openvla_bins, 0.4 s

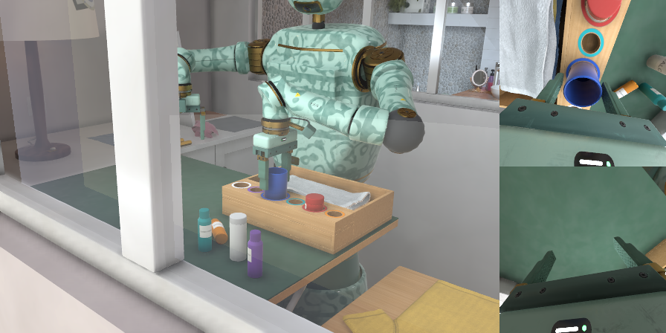R -201 -91 1524, -1 95 30, 100 -2 9, 110. L 61 34 1243, 0 95 31, -67 23 -71, 70. Base. Camera 517, 1 -95 -30

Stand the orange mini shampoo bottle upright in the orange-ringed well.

128 128 128 128 128 128 254 129 114 123 128 128 128 161 128 128 128
